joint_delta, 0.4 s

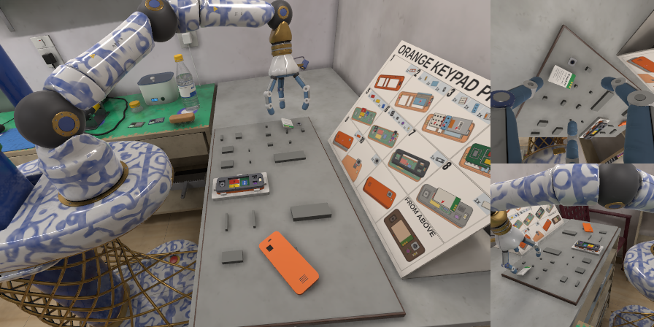R joints -49 68 -61 59 36 82 99, 601 167 87, -5 -33 -94, -10 -94 33, 100, tips 0 -58 147, 50 29 147, -50 29 147. Torso joints 457. Base. Camera 373 -513 453, 8 77 -63, 97 -21 -12

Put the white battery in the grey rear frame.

R512515503464510516544499t500501500i500500500m500500500 B500500500
